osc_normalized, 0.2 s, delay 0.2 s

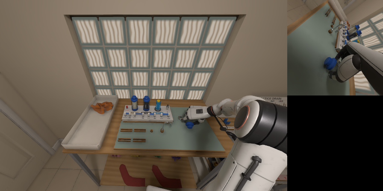R 615 -86 58, 34 -1 -94, 7 100 1, 30, tips 22 31 177, 21 103 178, 9 61 98, -14 57 88, -30 56 79. Base. Camera 28 172 697, 80 16 -58, 19 -98 0

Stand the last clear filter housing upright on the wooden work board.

[-0.006, -0.003, 0.046, 0.000, 0.000, 0.000, 0.78, 0.000, 0.000, 0.000, 0.000, 0.000, 0.000, 0.000, 0.000, -0.012, -0.003, 0.002, -0.011, -0.003, 0.003, -0.009, 0.000, 0.000, 0.000]
